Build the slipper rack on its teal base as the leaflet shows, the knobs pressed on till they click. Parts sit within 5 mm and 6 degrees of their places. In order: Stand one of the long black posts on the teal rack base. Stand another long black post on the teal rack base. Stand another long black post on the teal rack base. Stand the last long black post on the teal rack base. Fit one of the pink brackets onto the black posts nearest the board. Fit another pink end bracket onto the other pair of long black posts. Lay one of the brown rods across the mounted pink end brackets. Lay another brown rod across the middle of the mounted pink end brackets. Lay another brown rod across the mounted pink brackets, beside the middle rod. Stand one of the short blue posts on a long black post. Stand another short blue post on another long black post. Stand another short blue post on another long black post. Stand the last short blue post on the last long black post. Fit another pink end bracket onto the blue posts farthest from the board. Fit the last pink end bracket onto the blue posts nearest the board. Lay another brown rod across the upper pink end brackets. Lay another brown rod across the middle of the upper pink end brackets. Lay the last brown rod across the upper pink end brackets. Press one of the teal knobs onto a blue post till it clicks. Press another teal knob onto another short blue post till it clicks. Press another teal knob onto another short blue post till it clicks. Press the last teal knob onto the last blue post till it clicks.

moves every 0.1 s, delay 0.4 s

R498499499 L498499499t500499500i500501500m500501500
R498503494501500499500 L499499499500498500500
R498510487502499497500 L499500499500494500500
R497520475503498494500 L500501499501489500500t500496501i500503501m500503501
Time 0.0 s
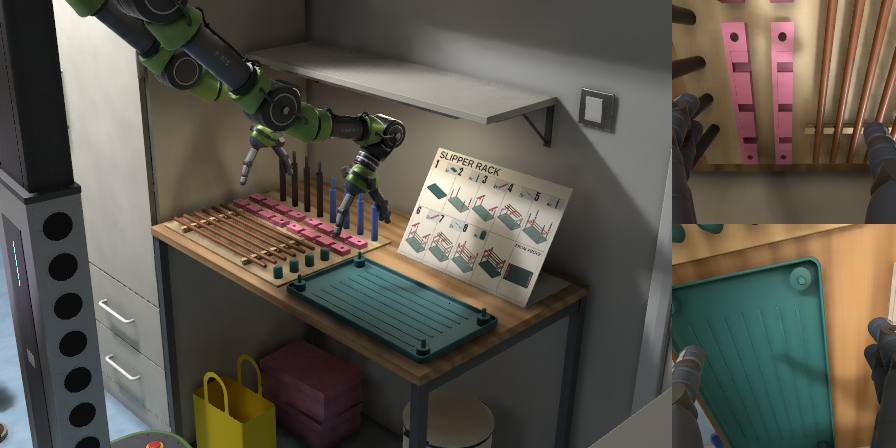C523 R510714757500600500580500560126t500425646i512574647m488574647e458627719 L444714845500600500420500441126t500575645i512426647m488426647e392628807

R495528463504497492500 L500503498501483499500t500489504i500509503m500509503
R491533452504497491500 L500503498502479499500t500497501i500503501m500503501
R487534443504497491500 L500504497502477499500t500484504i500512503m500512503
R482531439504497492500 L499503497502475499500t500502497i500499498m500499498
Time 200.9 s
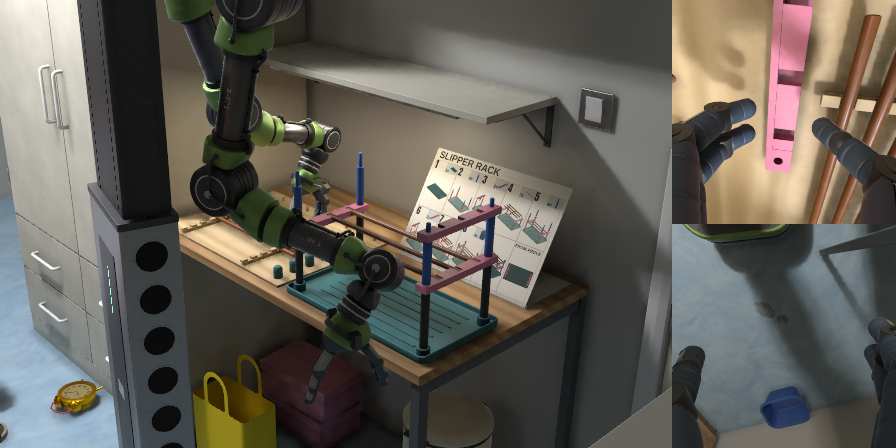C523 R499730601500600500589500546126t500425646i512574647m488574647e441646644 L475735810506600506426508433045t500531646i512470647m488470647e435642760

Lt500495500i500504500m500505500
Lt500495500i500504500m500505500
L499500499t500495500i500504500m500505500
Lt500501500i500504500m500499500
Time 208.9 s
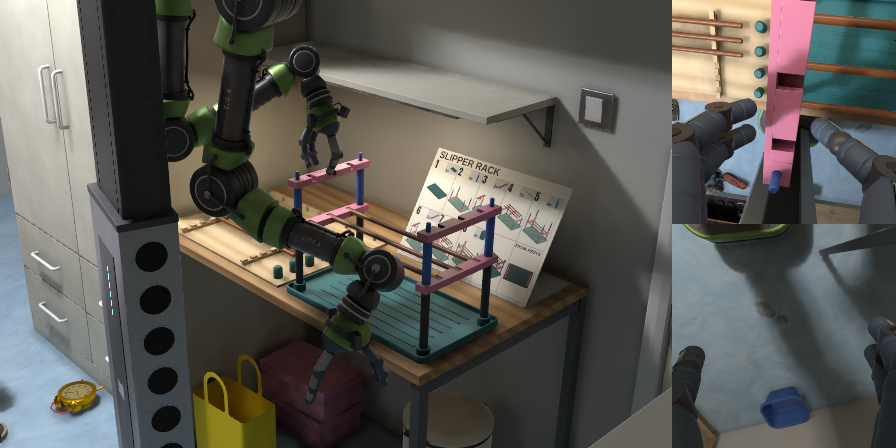C523 R499730601500600500589500546126t500425646i512574647m488574647e441646644 L485669746496599509566510426044t500531645i512470647m488470647e402648729

L486524556510519494500t500495499i500504499m500504499
L486537554511522496500t500499501i500501501m500501501
L486550548510523499500t500496500i500504500m500504500
L486557542510524501500t500499501i500501501m500501501
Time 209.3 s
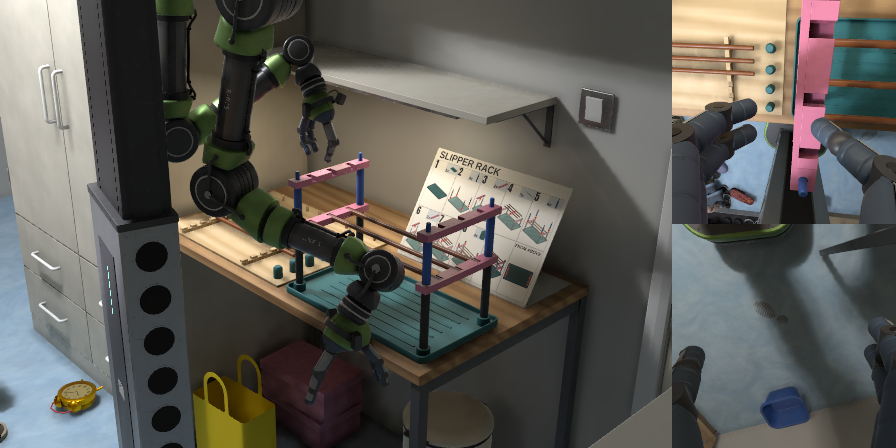C523 R499730601500600500589500546126t500425646i512574647m488574647e441646644 L483667758504599516560510421040t500529645i512472646m488472646e402648728

L484560537509525502500t500495499i500504499m500504499
L480560534508526503500t500501500i500501500m500501500
L476558532507526504500t500500501
L472555531507526505500t500501500
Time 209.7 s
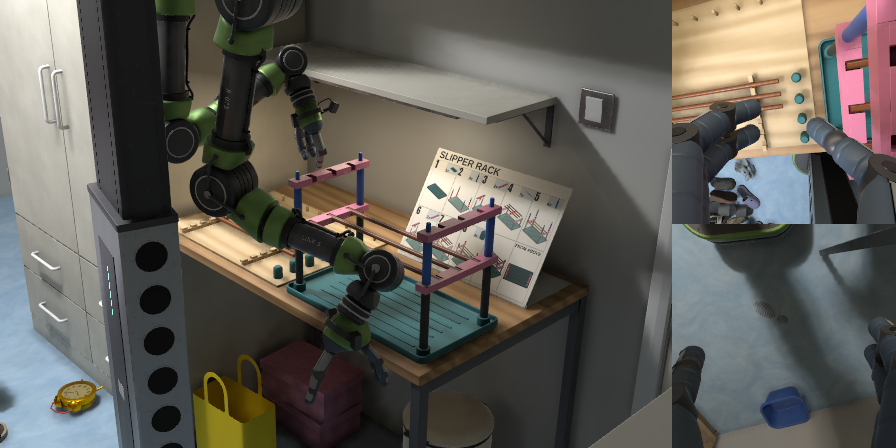C523 R499730601500600500589500546126t500425646i512574647m488574647e441646644 L479680774511596524540518410034t500526645i512475647m488475647e402648725

L468553529506526505500t500496499i500503499m500503499
L465550527506526506500t500498500i500502500m500502500
L462546526504525506500t500495499i500504499m500504499
L460542525503525507500t500500501i500501501m500501501
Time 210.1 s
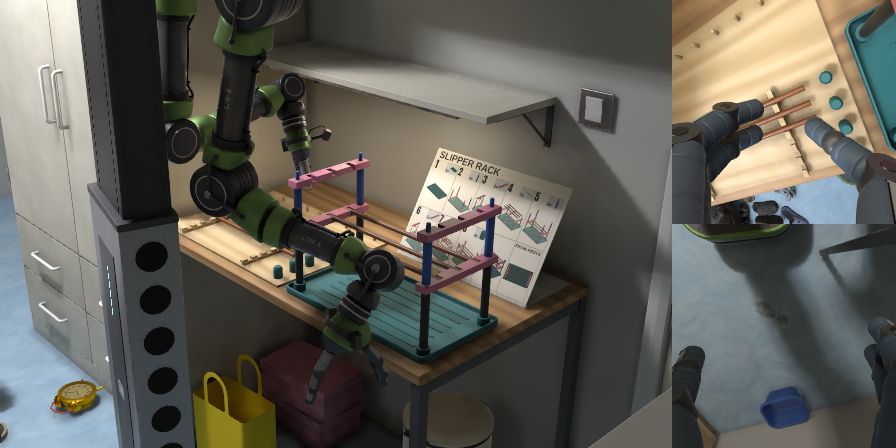C523 R499730601500600500589500546126t500425646i512574647m488574647e441646644 L473698785515595528513526404033t500526645i512476646m488476647e403648724

L458538525502525507500t500496499i500503499m500503499
L457534525501526508500t500501501i500500501m500500501
L457529525499526508500
L457526525498526509500t500501501
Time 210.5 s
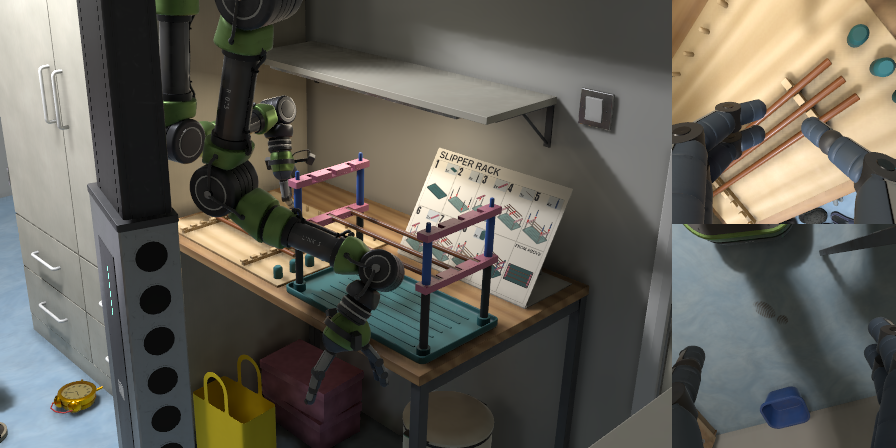C523 R499730601500600500589500546126t500425646i512574647m488574647e441646644 L462714794517594528486531406026t500522645i512478646m488479646e405648724

L456523525497525509500i500501500m500501500
L457520525497525508500t500499500
L459516524496523507500
L463513521496521507500
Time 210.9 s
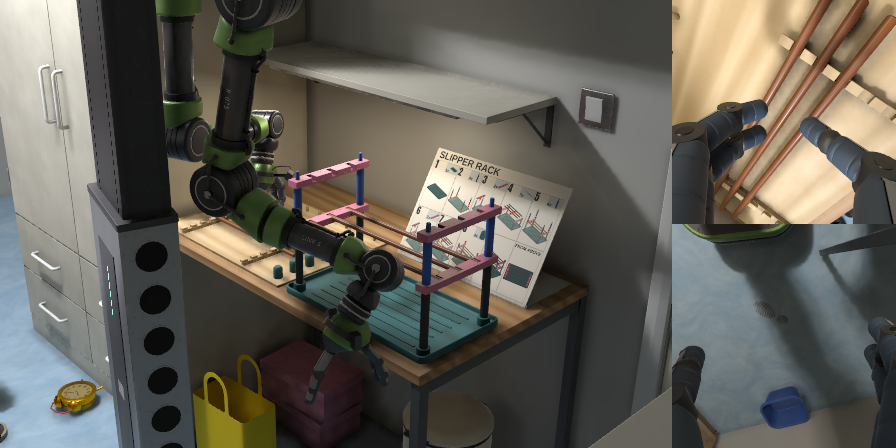C523 R499730601500600500589500546126t500425646i512574647m488574647e441646644 L449724801517596523458528414027t500522646i512478647m488478647e409649728

L470509517497517506500
L478507512497513504500
L487503507
L493501503499504501500
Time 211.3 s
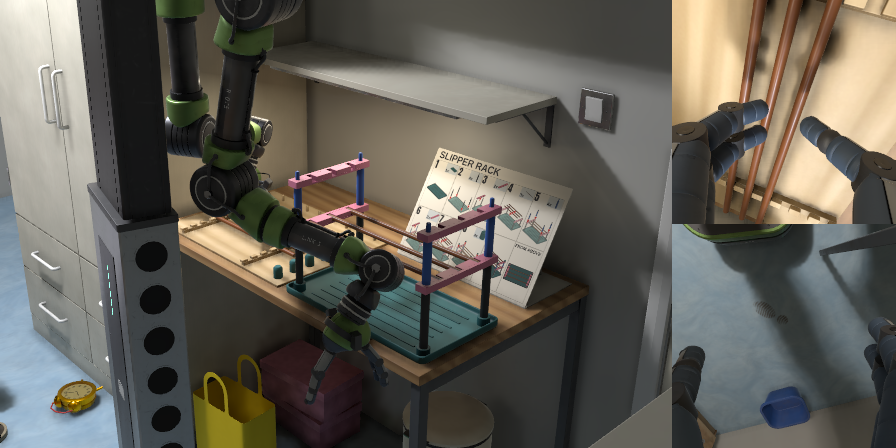C523 R499730601500600500589500546126t500425646i512574647m488574647e441646644 L436730809515598515436521426025t500522646i512479647m488479647e412649734

hold
hold
hold
hold
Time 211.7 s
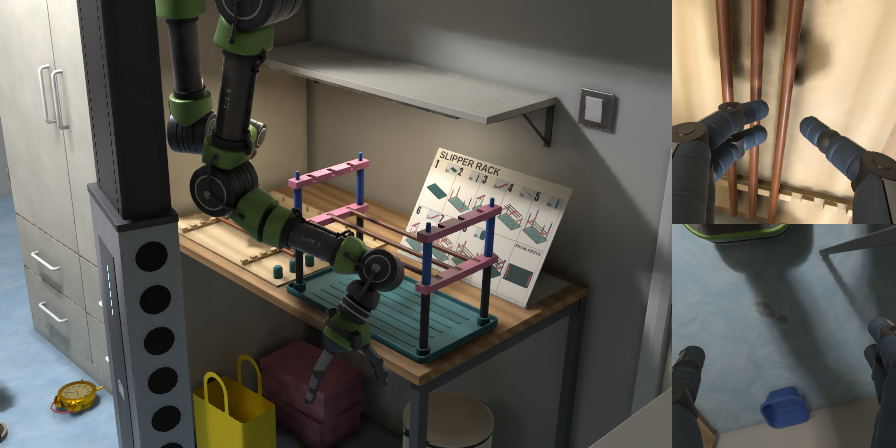C523 R499730601500600500589500546126t500425646i512574647m488574647e441646644 L430732812513599511427517434025t500522646i512479647m488479647e413649738

L501506500t500499500i500501500m500501500
L501513501501500500500
L502521502t500496499i500503499m500503499
L503524503t500497500i500503500m500503500
L503523503t500495500i500505500m500505500
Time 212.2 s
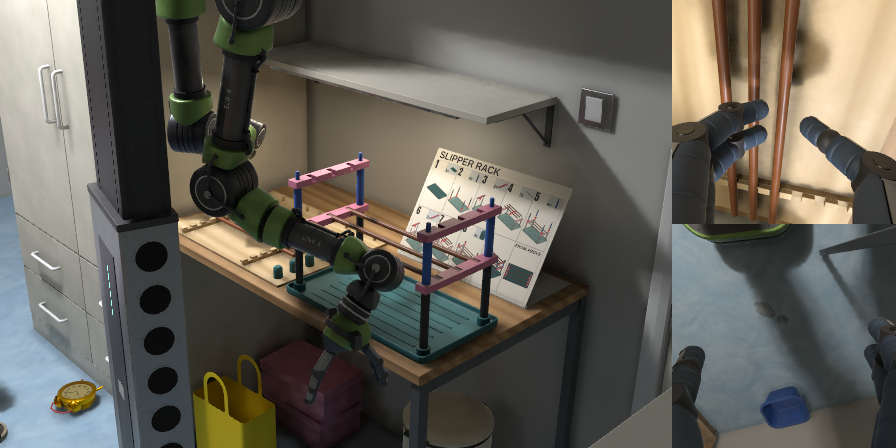C523 R499730601500600500589500546126t500425646i512574647m488574647e441646644 L430732812513599511427517434025t500521646i512479647m488479647e413649738

L502519502t500496500
L501513501t500495500i500505500m500505500
Lt500495500i500505500m500505500
Lt500496500i500505500m500505500
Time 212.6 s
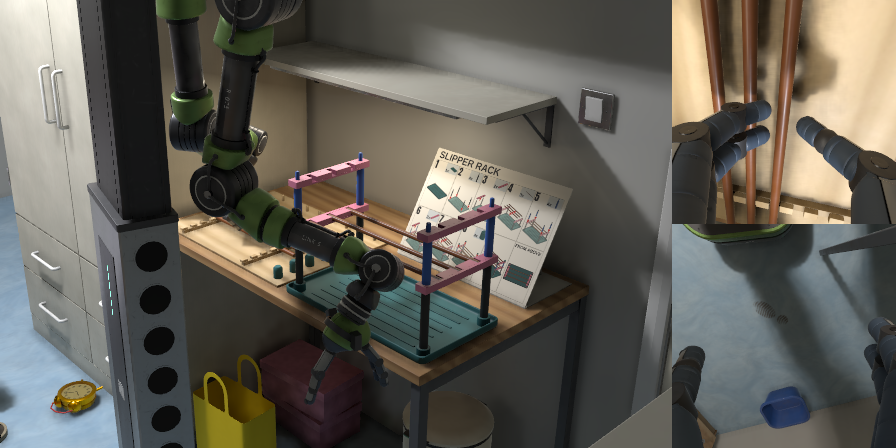C523 R499730601500600500589500546126t500425646i512574647m488574647e441646644 L431739813513599512427517434018t500518645i512483646m488483647e414648741

Lt500499500i500501500m500501500
Lt500496498i500503498m500503498
Lt500491496i500507497m500507497
Lt500488494i500510496m500510496
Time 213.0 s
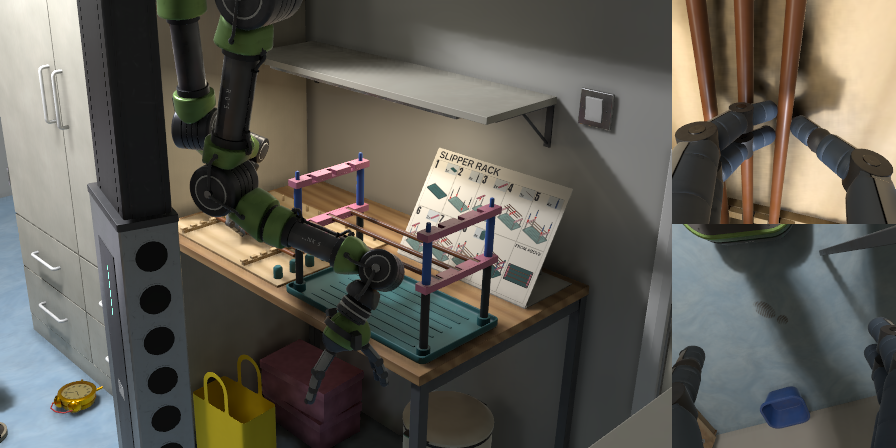C523 R499730601500600500589500546126t500425646i512574647m488574647e441646644 L431742813513598512427517434009t500513646i512487647m488487647e415648743

hold
L500498500
L501489500501499500500
L503479500501499499500t500490496m500510496
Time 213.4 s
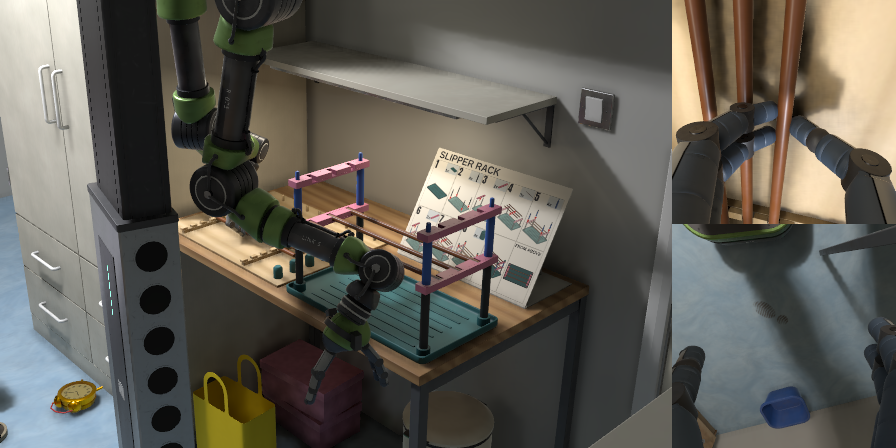C523 R499730601500600500589500546126t500425646i512574647m488574647e441646644 L431742813513598512427517434007t500512645i512487646m488488646e415648743

L511471499502498497500i500510496
L521467499504496495500
L534461498507495492500
L544455497509493490500
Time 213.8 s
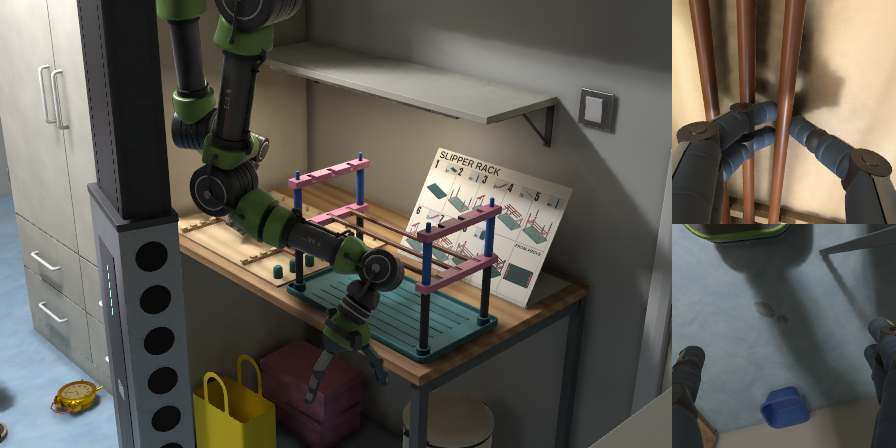C523 R499730601500600500589500546126t500425646i512574647m488574647e441646644 L432740813513598512427518434007t500511644i512487646m488488646e414648742

L550450495510493488500
L552447493510493487500
L553446491509493486500
L553445489509494486500
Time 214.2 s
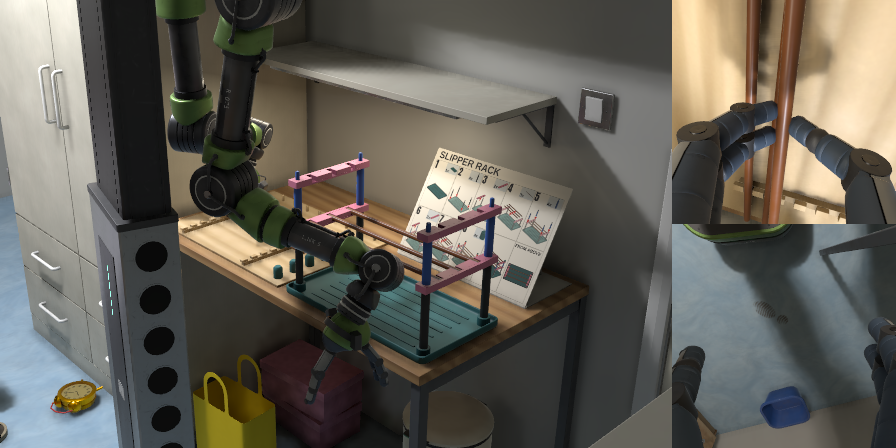C523 R499730601500600500589500546126t500425646i512574647m488574647e441646644 L441729813518596519432526432007t500512644i512488646m488488646e413649736

L553445487509494486500
L552445484509495486500
L551446481509496487500
L549446478508497487500
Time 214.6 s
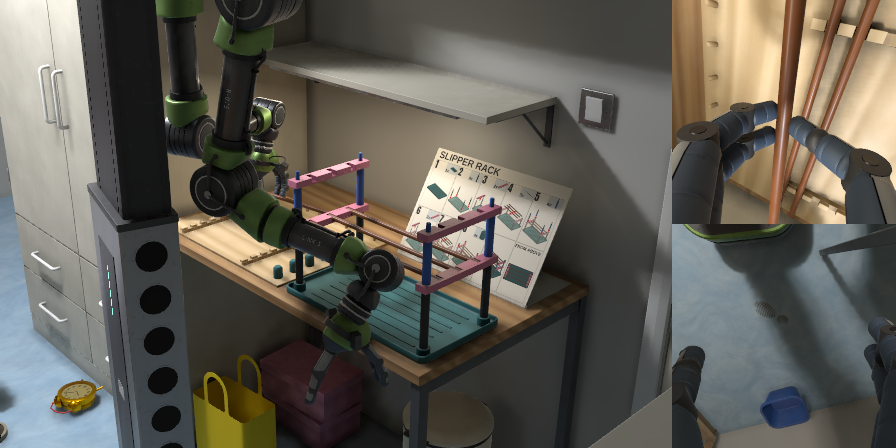C523 R499730601500600500589500546126t500425646i512574647m488574647e441646644 L457712812529591531442542431007t500512644i512488646m488488646e411649731

L547446473508498488500
L546447468508499488500
L544448463508500489500
L542450459507501490500
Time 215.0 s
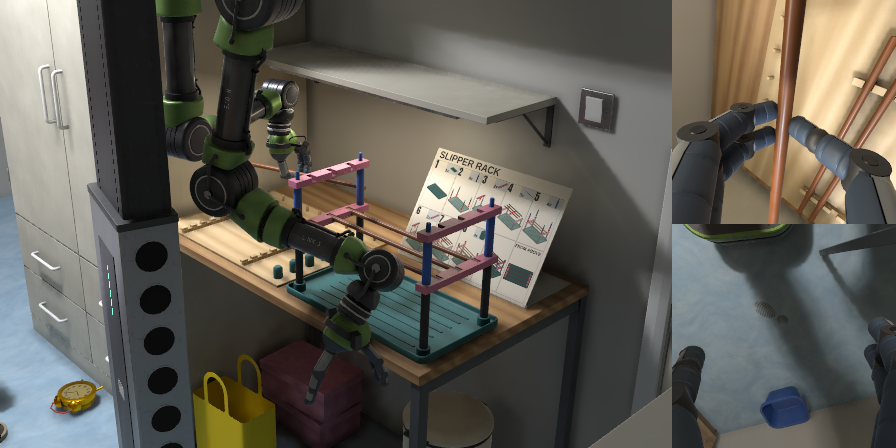C523 R499730601500600500589500546126t500425646i512574647m488574647e441646644 L474695807539582542452556433007t500512644i512488646m488488646e408649728

L541453455507502491500
L540456451507502492500
L540461447507503492500
L539465443507503493500
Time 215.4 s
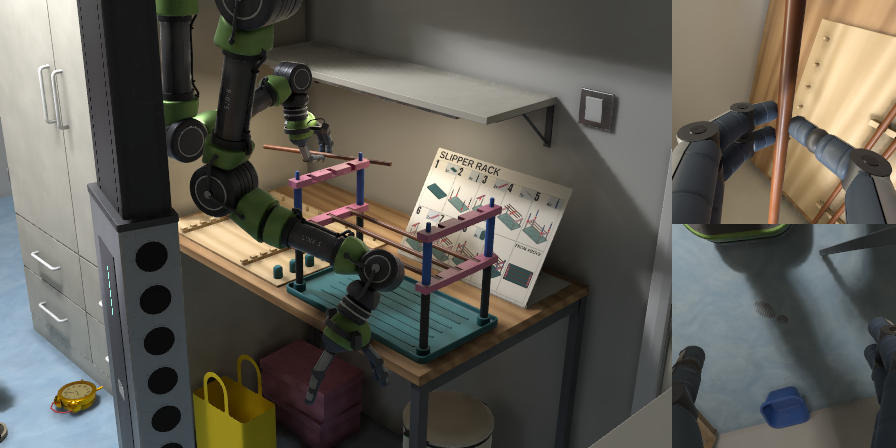C523 R499730601500600500589500546126t500425646i512574647m488574647e441646644 L488679797547574549460567438007t500512644i512488646m488488646e405648727

L539471440508504494500
L538477436508505495500
L537484434508505496500
L536491432507505497500
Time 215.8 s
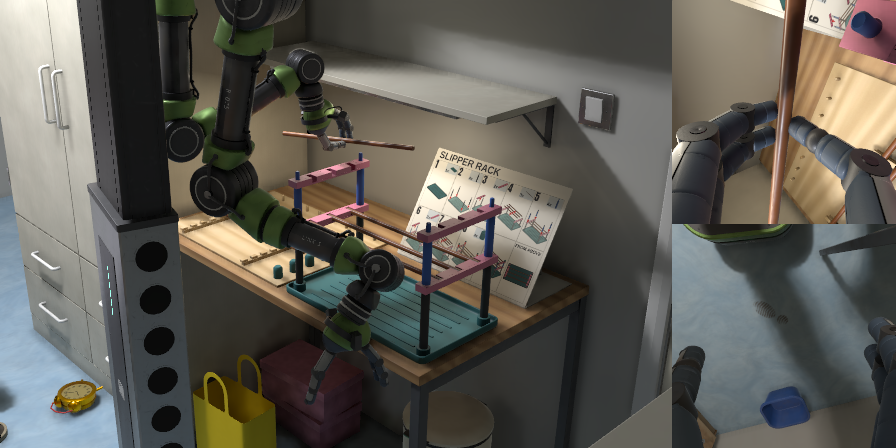C523 R499730601500600500589500546126t500425646i512574647m488574647e441646644 L501666781554566553464575444007t500512644i512488646m488488646e405648730

L535498431507505498500
L535504431507505498500
L535511432507504499500
L535515433506504499500
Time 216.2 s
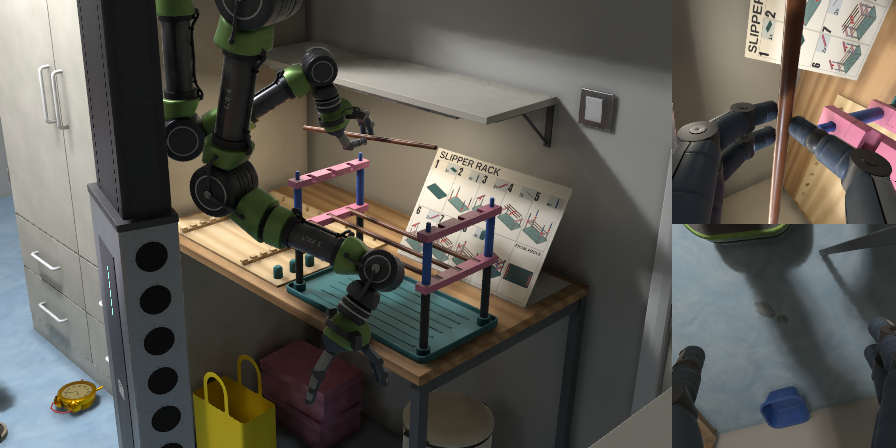C523 R499730601500600500589500546126t500425646i512574647m488574647e441646644 L514660761559558556465581453007t500512644i512488646m488488646e409649732

L533518438505504499500
L530520444504503499500
L523518456504503499500
L516514467
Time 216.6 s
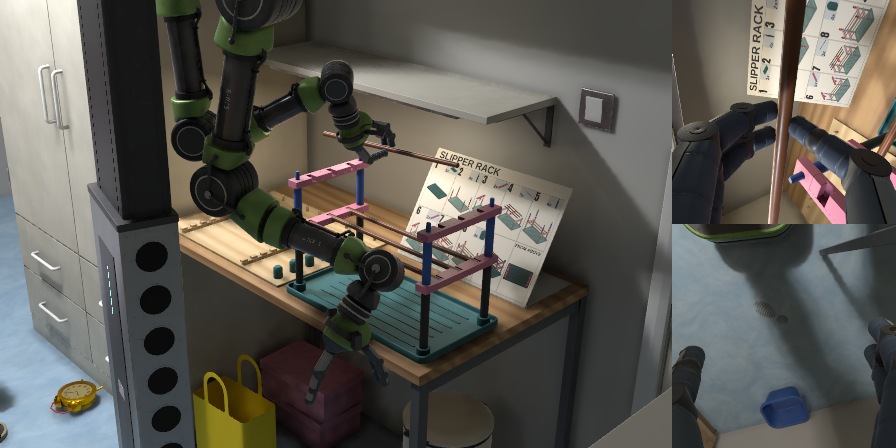C523 R499730601500600500589500546126t500425646i512574647m488574647e441646644 L525662741562553558464585461007t500512644i512488646m488488646e418649731

L509508481
hold
L501501497
L499500499
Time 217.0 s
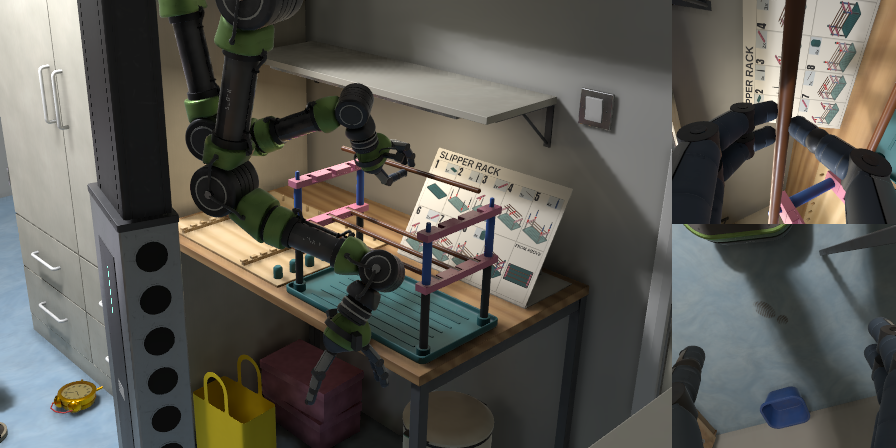C523 R500730601500600500589500546126t500425646i512574647m488574647e441646644 L534668725564550559464587466007t500512644i512488646m488488646e427647727

hold
hold
hold
hold
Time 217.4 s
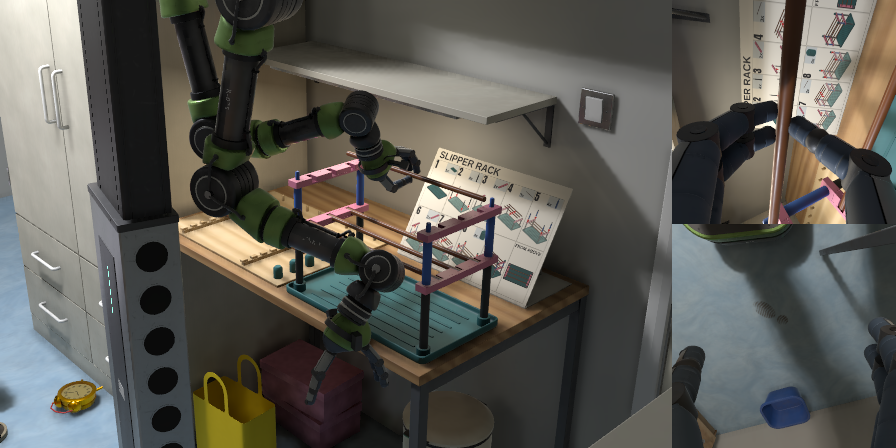C523 R499730601500600500589500546126t500425646i512574647m488574647e441646644 L535669723564550559464587466007t500512644i512488646m488488646e428647726

L498499501
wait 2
L497506501500500501500
L497512501
L497516501
L498515500
L498515500
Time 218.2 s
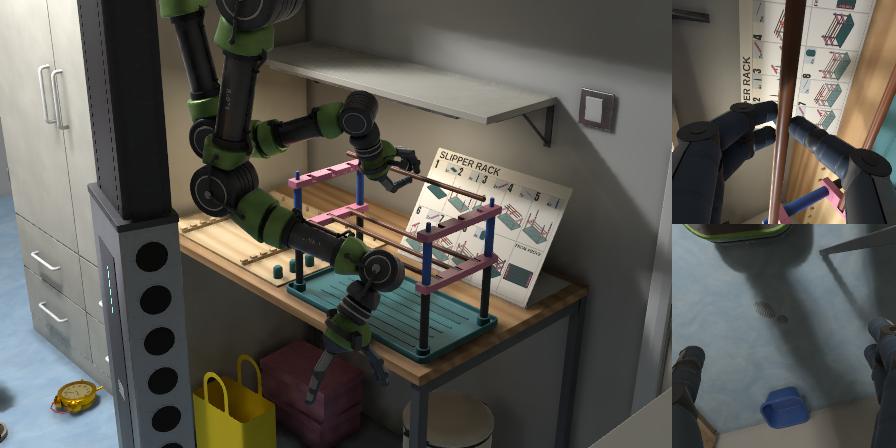C523 R499730601500600500589500546126t500425646i512574647m488574647e441646644 L535669723564550559464587466007t500512644i512488646m488488646e428647726

L498515500
L498512500
hold
hold
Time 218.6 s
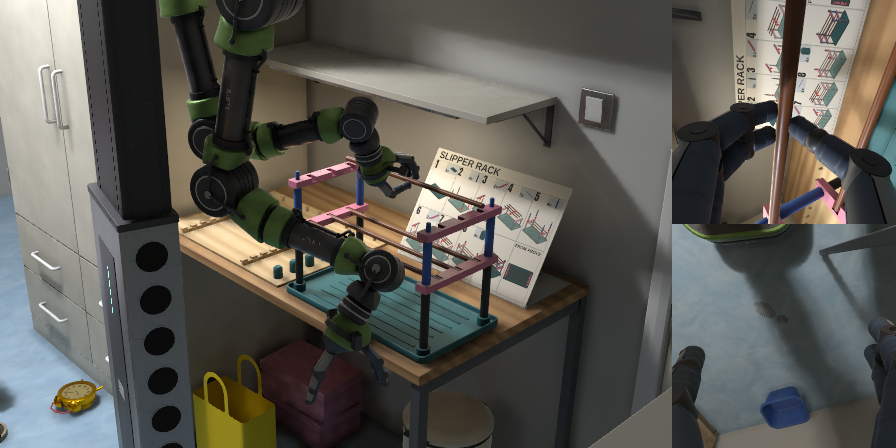C523 R499730601500600500589500546126t500425646i512574647m488574647e441646644 L535674723564550559463587466007t500512644i512488646m488488646e427647727

hold
hold
Lt500495498i500505498m500505498
Lt500501500i500501500m500501500
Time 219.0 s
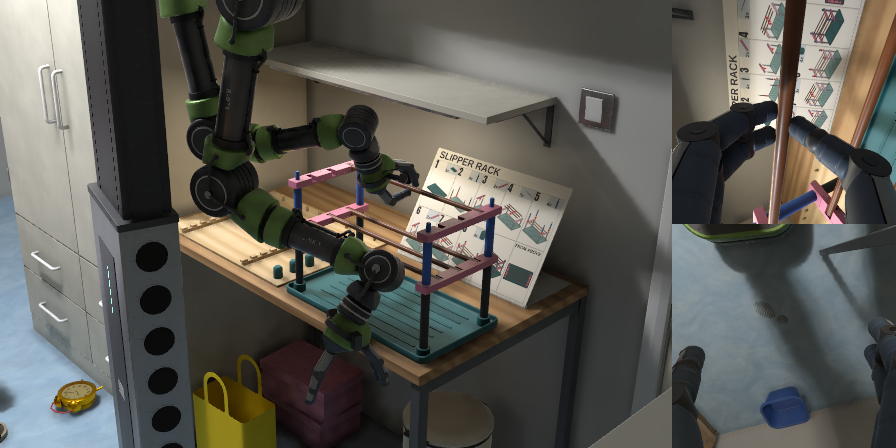C523 R499730601500600500589500546126t500425646i512574647m488574647e441646644 L535677723564550559463587466007t500512644i512488646m488488646e426647727

L499499501t500502500i500499500m500499500
Lt500503500i500497500m500497500
Lt500503500i500496500m500496500
Lt500503500
Lt500503500m500497500
Lt500503501i500498500
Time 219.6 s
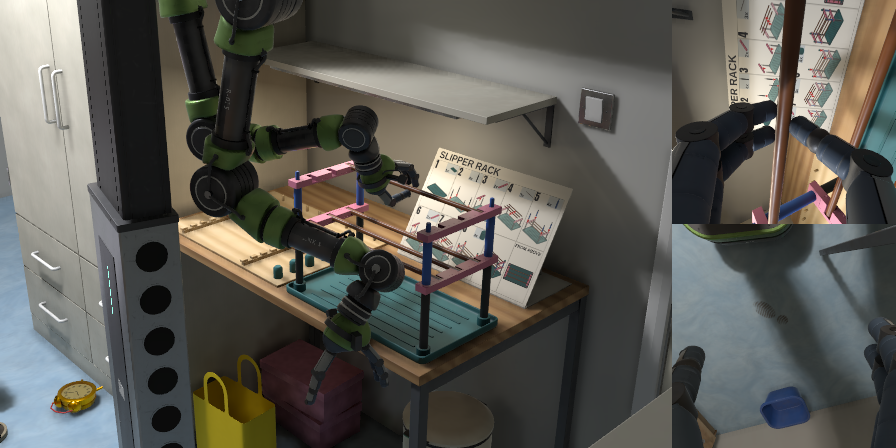C523 R499730601500600500589500546126t500425646i512574647m488574647e441646644 L535677723564550559463586466010t500513645i512486647m488486647e426647727

L498499500
Lt500502501
hold
hold
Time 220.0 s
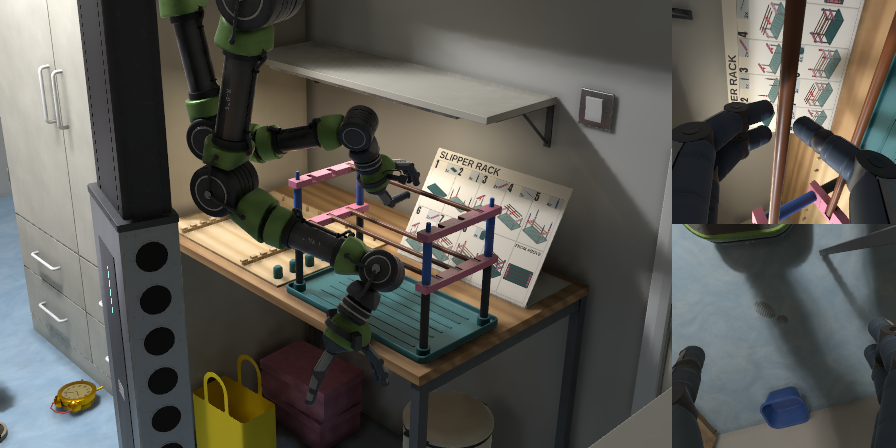C523 R499730601500600500589500546126t500425646i512574647m488574647e441646644 L535677723564550559463586466017t500517645i512483647m488483647e426647727

L492494495t500502500i500499500m500499500
L486489491i500498500m500498500
L480485492
L478482500i500499500
L476480514
